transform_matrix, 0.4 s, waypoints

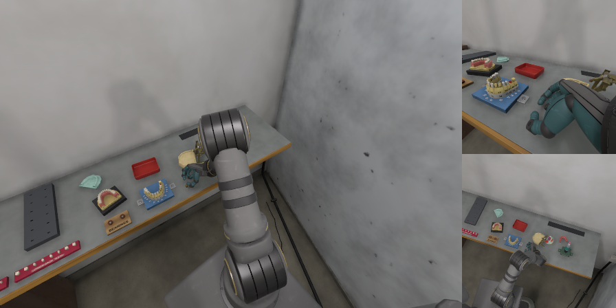R 466 -44 24, 4 67 -75, 100 -5 0, 9, tips 15 24 91, 15 54 92, 5 37 63. Base. Head -39 48. Camera 1 108 688, 52 -43 -74, -63 -78 0
matrix: 0.037 0.999 0.035 0.466 0.745 -0.051 0.665 -0.044 0.666 0.002 -0.746 0.024; gripper: 0.009; thumb: 0.015 0.024 0.091; index: 0.015 0.054 0.092; middle: 0.005 0.037 0.063
base: 0.000 0.000 0.000
head: -0.682 0.830

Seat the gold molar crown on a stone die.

matrix: 0.040 0.999 0.006 0.465 0.995 -0.041 0.087 -0.049 0.087 0.002 -0.996 0.022; index: 0.015 0.055 0.092
